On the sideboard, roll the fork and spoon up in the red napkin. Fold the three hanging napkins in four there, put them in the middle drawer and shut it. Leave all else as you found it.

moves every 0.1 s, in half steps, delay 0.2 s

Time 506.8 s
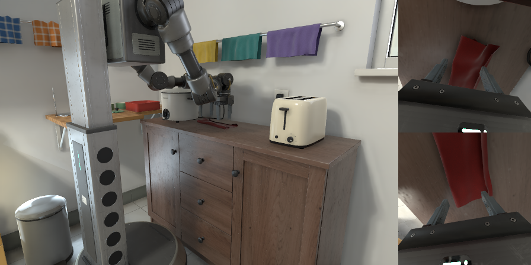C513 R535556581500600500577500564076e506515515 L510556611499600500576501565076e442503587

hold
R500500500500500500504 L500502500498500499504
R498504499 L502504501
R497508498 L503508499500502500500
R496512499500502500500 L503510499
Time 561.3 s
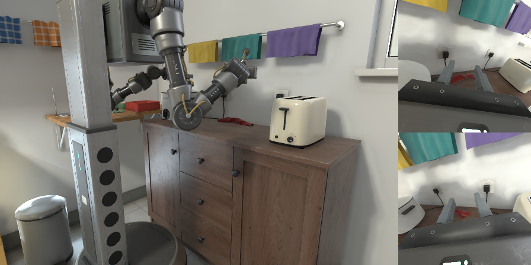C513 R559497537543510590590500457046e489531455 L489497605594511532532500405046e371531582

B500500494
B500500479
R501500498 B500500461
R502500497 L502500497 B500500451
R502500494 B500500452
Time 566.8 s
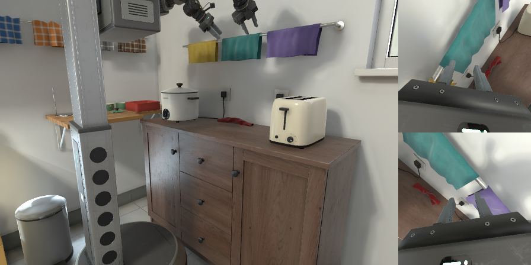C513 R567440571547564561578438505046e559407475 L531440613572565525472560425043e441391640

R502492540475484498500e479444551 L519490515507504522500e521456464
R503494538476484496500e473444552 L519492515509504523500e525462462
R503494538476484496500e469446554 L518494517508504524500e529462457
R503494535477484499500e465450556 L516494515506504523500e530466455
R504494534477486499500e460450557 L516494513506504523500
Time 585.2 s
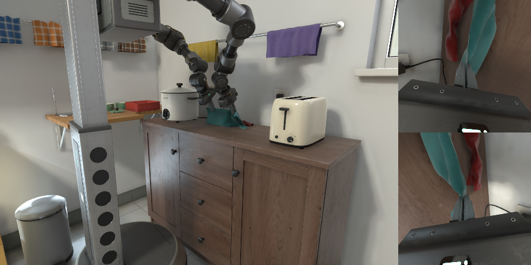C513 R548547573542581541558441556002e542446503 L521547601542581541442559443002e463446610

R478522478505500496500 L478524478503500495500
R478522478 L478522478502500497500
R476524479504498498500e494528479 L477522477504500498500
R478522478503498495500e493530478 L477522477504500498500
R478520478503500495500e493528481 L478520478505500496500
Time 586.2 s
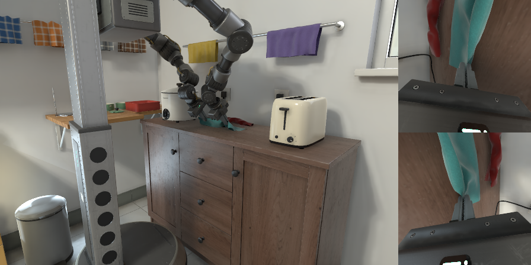C513 R536559562547575546554434552002e539461493 L509559589547575546446566447002e458461603

R486512486e494514491 L486512486
R487510487 L487510487
R487510487 L487510487
R488508490e496512492 L487508487
R491506492e497510491 L491506492
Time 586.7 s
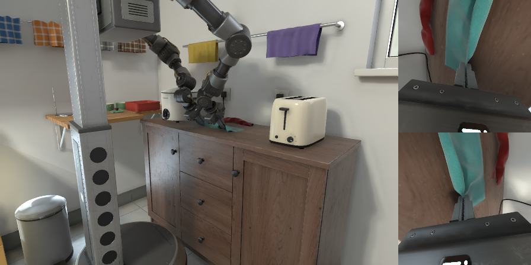C513 R532563558548574547553433552002e537465490 L505563585548574547447567448002e457465601

Re498504496
hold
hold
hold
R502496504500500500510 L502496504500500500510
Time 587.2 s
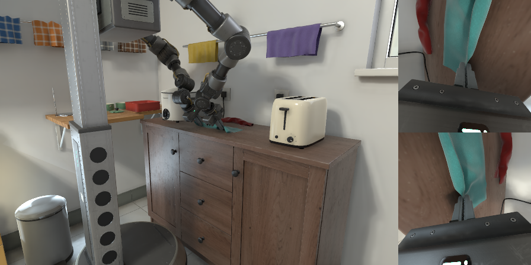C513 R530564556548574547553433552002e537466489 L503564584548574547447567448002e456466600

R506492506500500500520 L506492506500500500520
R506492506 L506492506
R504494505500500500517 L502494504500500500509
R500494500 L498496499
R494496494 L494496494
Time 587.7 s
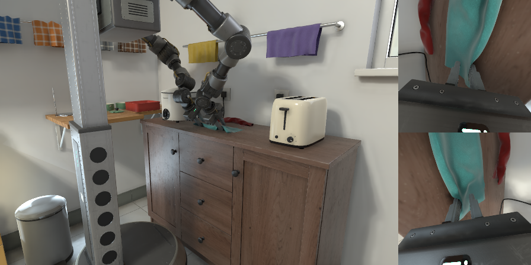C513 R531563557548574547553433552024e537466489 L504563585548574546447567448024e456465601

R489498488 L489496491
R486498486500500500504 L486496486500500500505
R484496485 L484496485
R482494483500500500503 L482494483
R482486483 L482486483e492512497
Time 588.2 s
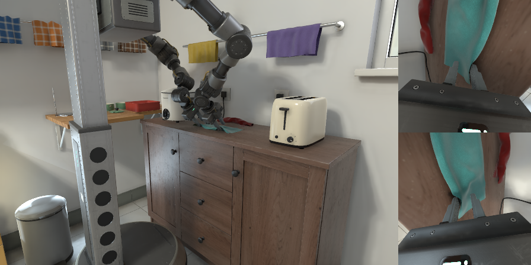C513 R528562554548574547553433552028e538466488 L501562582548575546447567448029e455467601

R482474483501500498503 L481478482502500501505e488514499
R481462482 L482464481
R482456481 L483456482
R488470490 L489470491501500498500
hold
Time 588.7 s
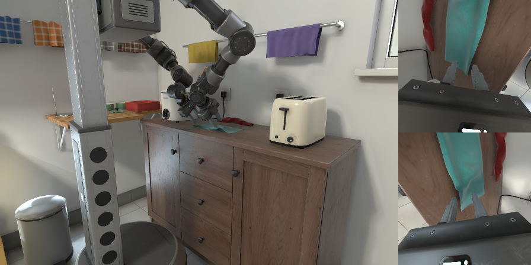C513 R524555550548574547553433552034e540463486 L497555577548575547447567448034e452470602

hold
hold
R499496509501512510500 L491476511e463524519
R496488517501522520500 L482452524501500498500e420548534
R498486518502526526500 L478444533502500497500e400558532
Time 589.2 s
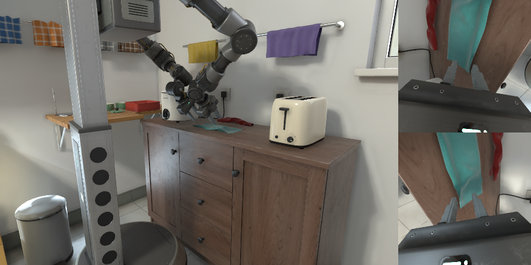C513 R523553549548574546554433551034e541462485 L496552577548574547447567448034e448473602

R498486521503528524500 L480444534503500495500e401552523
R503488521502528523500 L482444534505500496500e410538520
R506490521502526523500 L485444533505500496500e423524519
R504494519503526524500 L487444530e436514520
R503494521503528524500 L488444528503500495500e445512514
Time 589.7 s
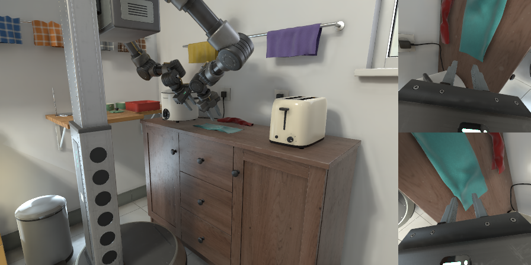C513 R523550555541584536578447533034e533477471 L491538585549572548448569449034e424486609

R502494523502528523500 L490446527e453514505
R500498522502528523503 L491448525505500496500
R501500517501524517500 L492458519
R501500513499520512500 L496468514502500497503
R501500513499520509500 L498474511502500497500
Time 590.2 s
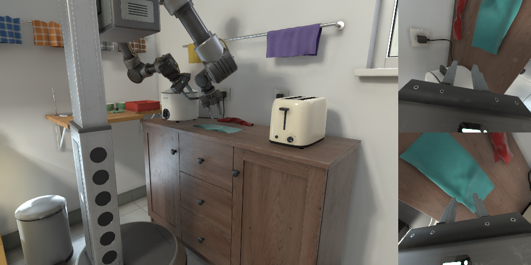C513 R523549560530591529593466511037e519488473 L488524592551570550450572451034e410490611

R503502514497520508500 L498474511
R500502514496518509500 L498476511
R500502514497518508500e482502534 L498476511502500497500
R502502516497520508500 L496474509
R505502515497520508500 L497474512503498499500
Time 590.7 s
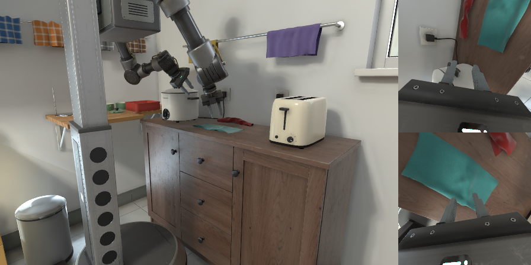C513 R523549563526594522597475494037e511492480 L487517595552568551451573452037e405492610

R503504514498518511500 L498476511503500499500
R502504516499518509500 L499476509502500497503
R502504516497518508500 L496478509
R503506514497518508500 L496478509501500498500
R502504508499512504500 L498486506e498494511
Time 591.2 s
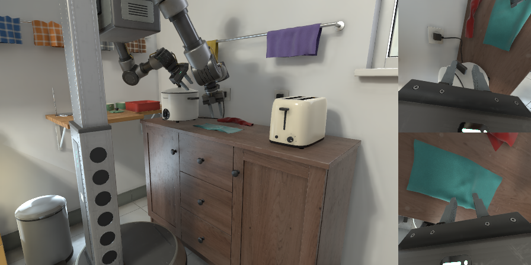C513 R524550568522596516596482478037e507491488 L486510598554566552453575453040e402494609

R501500503 L501494503e505484525
Le506482530
R501502506499506504500 L501492503503500499500e503486524
R501504510497514508500 L500482507e500490519
R501504510 L499486504e502482526
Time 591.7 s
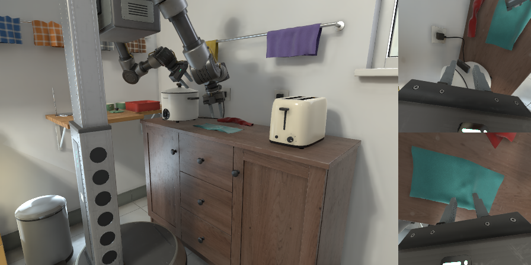C513 R525551569520597514594485471037e506490492 L486508599554566553453575454040e401492613

R501502503499504502500 Le508472539
Le512464547
Le514462545
Le516462542
R501500503500504500500 L499496502e512468532
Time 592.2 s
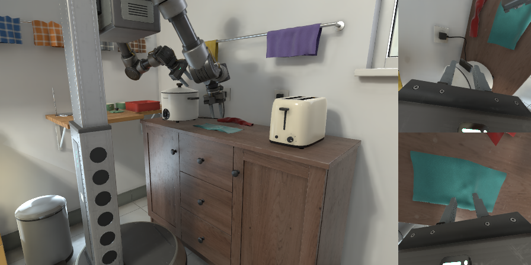C513 R525552571517598511593488465037e505490495 L486506600554565553453576455040e403486621

R502502508499510504500 L498488506501500498500
R501504510498514506500 L500484507e501488513
L499490504e506480521
Le517468528
Le523462530
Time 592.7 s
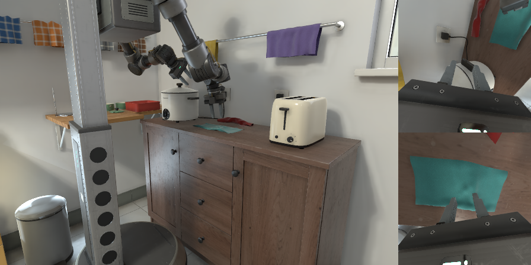C513 R525553572515598509590490458037e505489498 L486503601555564554454576455040e406477630

R500500500 Le525460528
Le524460525
R501502503501504503500 L499494502500500500503e518468519
R501506506498512506500 L498486506
R501506506498512506500 L500486507501500498500e503486509
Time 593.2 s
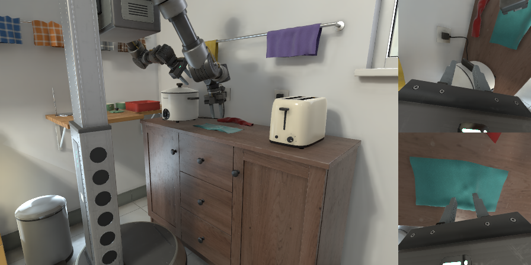C513 R525553572515598509590490458037e505489498 L486503601555564554454577455040e412469635

R499502504 L501492503e514474514
R502500501500502500500 Le525466517
Le529464514
R501500498502502501500 L500498500e527466513
R501502503499508504500 L499490504e518470512
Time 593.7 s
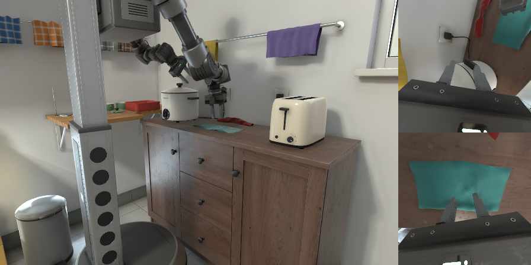C513 R525554573513599508588493452037e504488500 L486501602555563554455577456043e416462639

R500506507497514508500 L498484506e511476509
L499488504e516472508
R499502502499504502500 Le527466506
L501498498501500498500e533462505
Le534462503
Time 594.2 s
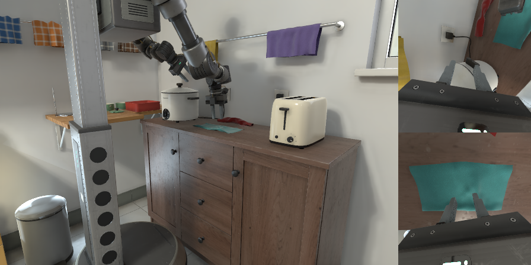C513 R525554574509599506584495447037e504486502 L486498603555563554455577455043e421454642

R500500500502504501500 L501494503e525468502
R501504503499512504500 L501486506
R499506504498512506500 L499486504500500500500e505486503
L498494503e514480500
R500500500499502502500 Le526472498
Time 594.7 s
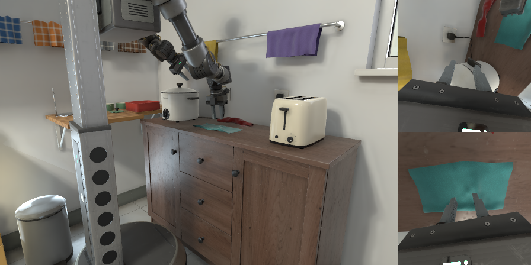C513 R526555574507600505581497442037e504486503 L486496603556563554455578456043e428445643

R501500498499504502500 L500496500
R502504501499510504500 L502486504503500499500
R499510502498514506500 L501484506
R498516503498514506500
R499524502497510505500 L499498502
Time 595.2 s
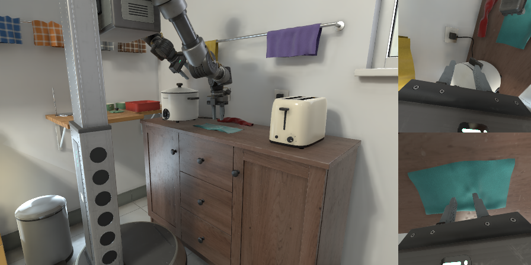C513 R526556575504600504577499437037e504485505 L486494604556562555456579457043e431440643

R501530498496508502500
R501532498498508503500
R500536500498508503500
R500532500498506503500
hold
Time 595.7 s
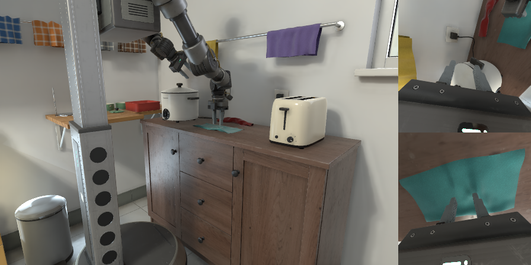C513 R526563575500600501571500430037e504483508 L486494605556562555456579457043e431440644

R500502500
R500500500
hold
hold
R500500500
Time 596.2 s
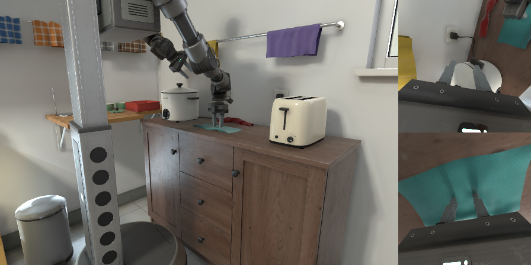C513 R526567575499600500570501429037e505481511 L486494605556562555456579457043e431440644

R500502500
R500506500
R500508500
R498508499
R498506499
R500508500
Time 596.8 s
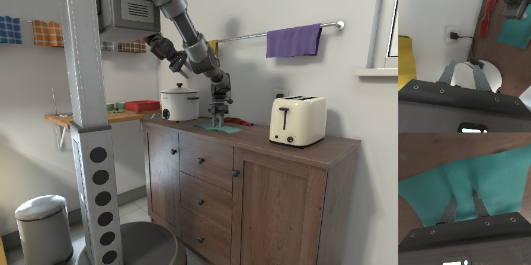C513 R526568575499600500570501429037e505481511 L486494605556562555456579457043e431440644

hold
hold
R498508499500500500500
hold
hold
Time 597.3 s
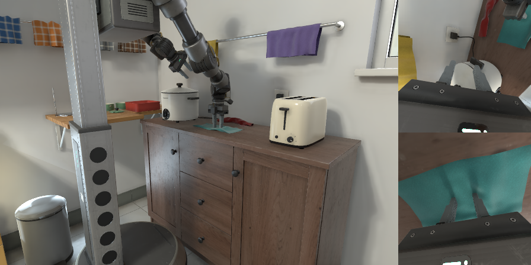C513 R526568575500600500570500429037e505480512 L486494604556562555456579457043e431440644

R498508499500500500496
hold
R499506497
R499506497499500502497
R499506497499500502494
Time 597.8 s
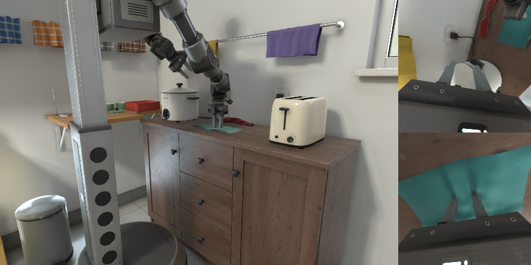C513 R526568575500600500570500429034e504481511 L486494605556562555456579457043e431440644

hold
R499508497500500500495
hold
R499506497500502500494
hold
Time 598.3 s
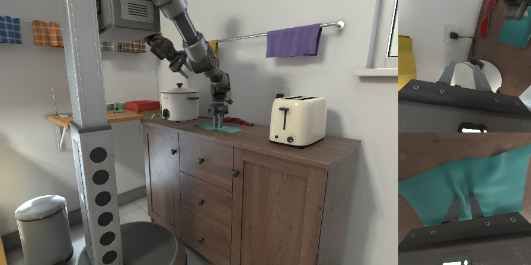C513 R526568575500600500570500429024e505480512 L486494605556562555456579457043e431440644

R499508497500500500495
hold
R499508497499500502495
hold
R498506499500500500497
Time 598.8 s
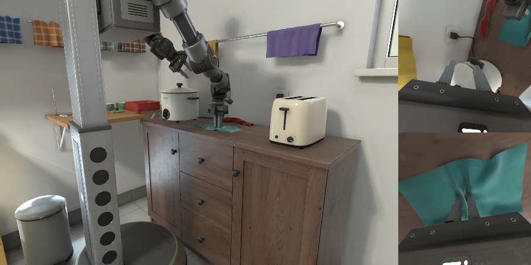C513 R526568575500600500570500428009e504481511 L486494605556562555456579457043e431440644

hold
hold
R497508498
hold
hold
R498506499
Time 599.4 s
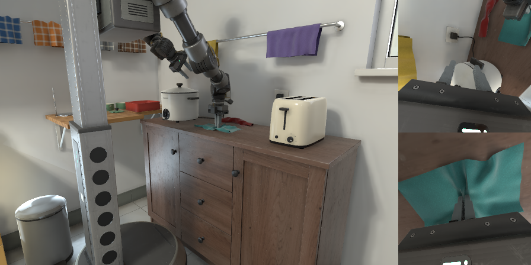C513 R526568575500600500570500428003e505480511 L486494605556562555456579457043e431440644

hold
hold
R498508499
hold
hold
R498506499
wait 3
R498508499
hold
hold
R498506499
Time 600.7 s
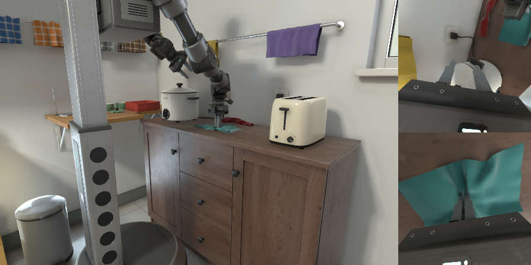C513 R526568575500600500570500428003e505480512 L486494604556562555456579457043e431440644

hold
hold
hold
R498508499
hold
hold
R498506499
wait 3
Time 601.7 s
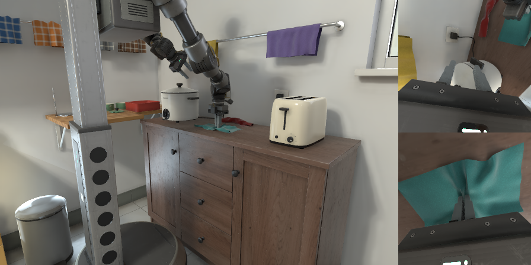C513 R526568575500600500570500428003e505480511 L486494605556562555456579457043e431440644

R498508499
hold
hold
R498506499
hold
hold
R497508498
hold
hold
R498506499
hold
R498508499
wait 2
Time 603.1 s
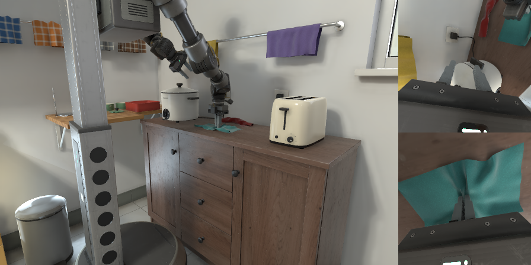C513 R526568575500600500570500428003e505480511 L486494605556562555456579457043e431440644

R498506499
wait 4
R498508499
hold
hold
R498506499
hold
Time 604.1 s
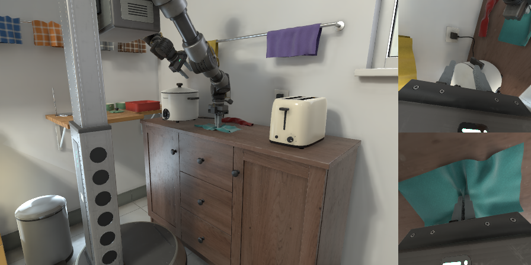C513 R526568575500600500570500428003e505480512 L486494604556562555456579457043e431440644

hold
hold
R497508498
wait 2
R500490500
R498480499
R499474497500500500495
R499472497
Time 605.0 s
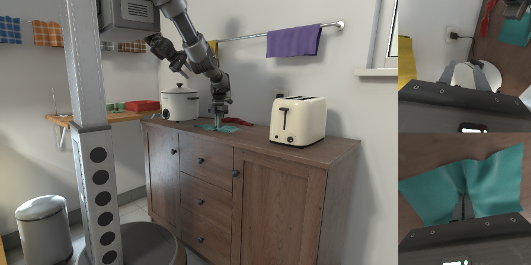C513 R526567575500600500570500428002e504481511 L486494605556562555456579457043e431440644

R498468499
R498470499
R500482500 L500500500
hold
hold
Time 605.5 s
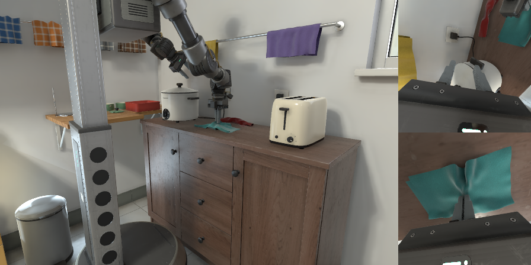C513 R525559575500600500570500428002e503483508 L486494605556562555456579457043e431440644

hold
hold
hold
R500508500
R500516500
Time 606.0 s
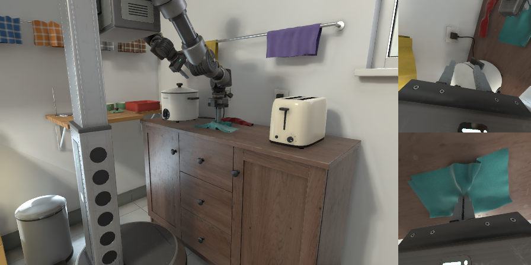C513 R525559575500600500570500428002e504483508 L486494605556562555456579457043e431440644

R500520500
R500520500
R499518502
R498518499
R500518500
